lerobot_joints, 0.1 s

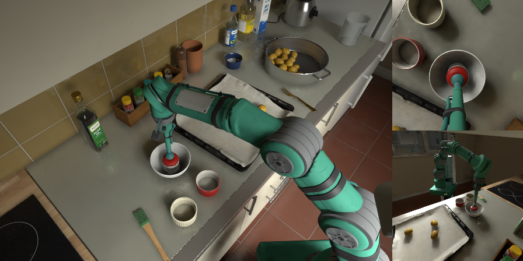R joints -50 26 20 61 -26 88 24, 470 486 994, 0 0 -100, 0 100 0, 40. Torso joints 533. Camera -111 400 1845, 63 -1 -77, -3 -100 -1
{"j1.pos": -49.9, "j2.pos": 26.1, "j3.pos": 19.9, "j4.pos": 60.6, "j5.pos": -25.7, "j6.pos": 87.6, "j7.pos": 24.3, "grip.pos": 100, "t1.pos": 532.8}

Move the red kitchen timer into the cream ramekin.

{"j1.pos": -49.8, "j2.pos": 25.9, "j3.pos": 20.9, "j4.pos": 61.3, "j5.pos": -24.9, "j6.pos": 85.3, "j7.pos": 25.1, "grip.pos": 0, "t1.pos": 532.9}
